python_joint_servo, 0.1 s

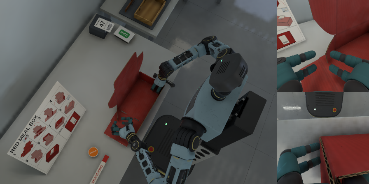R joints 26 44 -65 118 44 -80 -26, 324 -108 9, 1 15 -99, -1 99 15, 4, tips 19 -12 110, 19 9 109, -19 8 110, -19 -11 108. L joints -38 58 -10 125 -21 -13 145, 407 228 83, 80 -38 -46, -47 -88 -10, 29, tips 19 22 109, 19 -23 109, -19 -22 109, -19 22 109. Torso joints 741. Base. Camera 229 621 1594, 10 -37 -92, -85 -51 11
right.servo_j([0.447, 0.764, -1.139, 2.057, 0.767, -1.393, -0.462])
right.gripper.move(0.004)
right.move_thumb(0.019, -0.012, 0.110)
right.move_index(0.019, 0.009, 0.109)
right.move_middle(-0.019, 0.008, 0.110)
right.move_ring(-0.019, -0.011, 0.108)
left.servo_j([-0.666, 1.011, -0.182, 2.185, -0.364, -0.222, 2.532])
left.gripper.move(0.029)
left.move_thumb(0.019, 0.022, 0.109)
left.move_index(0.019, -0.023, 0.109)
left.move_middle(-0.019, -0.022, 0.109)
left.move_ring(-0.019, 0.022, 0.109)
torso.move(0.741)
base.move(0.000, 0.000, 0.000)

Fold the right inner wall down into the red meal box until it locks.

right.servo_j([0.460, 0.722, -1.165, 2.017, 0.735, -1.439, -0.444])
right.gripper.move(0.000)
right.move_thumb(0.019, -0.008, 0.107)
right.move_index(0.019, 0.001, 0.103)
right.move_middle(-0.019, 0.001, 0.107)
right.move_ring(-0.019, -0.002, 0.101)
left.servo_j([-0.665, 1.011, -0.183, 2.184, -0.363, -0.221, 2.533])
left.move_index(0.019, -0.022, 0.109)
left.move_middle(-0.019, -0.022, 0.108)
left.move_ring(-0.019, 0.022, 0.108)
